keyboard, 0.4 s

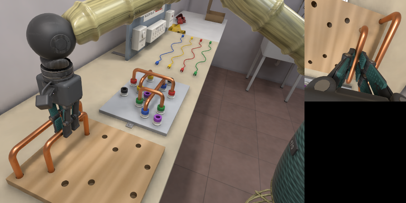R -177 382 396, 0 100 0, -93 0 36, 13. Camera 479, 7 58 81, 99 -12 0

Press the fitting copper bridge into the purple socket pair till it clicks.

> d15 r64 w13 q2 x13
